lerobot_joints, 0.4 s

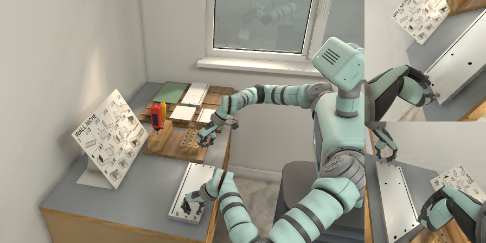R joints 64 49 -49 114 79 -90 69, 503 -84 154, -1 1 -100, 87 49 0, 0, tips 15 33 90, 16 44 91, 5 37 57. L joints 52 57 -56 118 59 -90 98, 496 183 58, 0 0 -100, -100 0 0, 20, tips 13 -23 104, 20 -55 105, 5 -56 105. Torso joints 236. Base. Camera 329 927 912, 22 -82 -52, -97 -25 -2
{"right_j1.pos": 64.0, "right_j2.pos": 48.9, "right_j3.pos": -48.9, "right_j4.pos": 114.3, "right_j5.pos": 78.9, "right_j6.pos": -90.0, "right_j7.pos": 68.9, "right_grip.pos": 0, "right_thumb_x.pos": 15.2, "right_thumb_y.pos": 33.4, "right_thumb_z.pos": 89.8, "right_index_x.pos": 15.9, "right_index_y.pos": 43.6, "right_index_z.pos": 91.3, "right_middle_x.pos": 5.5, "right_middle_y.pos": 37.0, "right_middle_z.pos": 56.6, "left_j1.pos": 51.8, "left_j2.pos": 57.2, "left_j3.pos": -56.1, "left_j4.pos": 117.8, "left_j5.pos": 58.8, "left_j6.pos": -90.3, "left_j7.pos": 97.9, "left_grip.pos": 25, "left_thumb_x.pos": 12.5, "left_thumb_y.pos": -22.9, "left_thumb_z.pos": 104.3, "left_index_x.pos": 19.9, "left_index_y.pos": -55.4, "left_index_z.pos": 105.3, "left_middle_x.pos": 5.4, "left_middle_y.pos": -55.8, "left_middle_z.pos": 105.2, "t1.pos": 236.5, "forward.pos": 0.0, "left.pos": 0.0, "turn_left.pos": 0.0}

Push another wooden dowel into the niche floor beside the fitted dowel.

{"right_j1.pos": 64.0, "right_j2.pos": 48.9, "right_j3.pos": -48.9, "right_j4.pos": 114.4, "right_j5.pos": 78.9, "right_j6.pos": -90.0, "right_j7.pos": 69.0, "right_grip.pos": 0, "right_thumb_x.pos": 15.3, "right_thumb_y.pos": 35.0, "right_thumb_z.pos": 88.7, "right_index_x.pos": 16.1, "right_index_y.pos": 42.1, "right_index_z.pos": 90.0, "right_middle_x.pos": 5.5, "right_middle_y.pos": 37.1, "right_middle_z.pos": 56.8, "left_j1.pos": 52.5, "left_j2.pos": 56.2, "left_j3.pos": -56.5, "left_j4.pos": 115.0, "left_j5.pos": 58.3, "left_j6.pos": -88.6, "left_j7.pos": 96.2, "left_grip.pos": 25, "left_thumb_x.pos": 12.5, "left_thumb_y.pos": -22.7, "left_thumb_z.pos": 104.3, "left_index_x.pos": 19.9, "left_index_y.pos": -55.0, "left_index_z.pos": 105.3, "left_middle_x.pos": 5.3, "left_middle_y.pos": -55.9, "left_middle_z.pos": 105.1, "t1.pos": 236.5, "forward.pos": 0.0, "left.pos": 0.2, "turn_left.pos": 0.0}
